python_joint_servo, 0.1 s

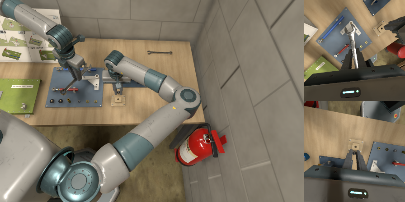R joints 85 25 -93 113 -96 87 -123, 520 -58 90, 0 0 -100, -52 86 0, 16. L joints 101 36 -96 130 97 -85 -88, 448 127 182, 0 0 -100, -3 -100 0, 17. Torso joints 728. Base. Camera 104 -372 993, 45 13 -88, 46 -88 10
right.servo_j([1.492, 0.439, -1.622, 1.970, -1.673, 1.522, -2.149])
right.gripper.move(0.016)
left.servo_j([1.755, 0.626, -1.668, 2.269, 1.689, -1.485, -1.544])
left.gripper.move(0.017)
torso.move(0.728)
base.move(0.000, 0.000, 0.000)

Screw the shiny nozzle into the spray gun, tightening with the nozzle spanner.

right.servo_j([1.562, 0.414, -1.573, 1.870, -1.583, 1.569, -2.285])
right.gripper.move(0.000)
left.gripper.move(0.000)
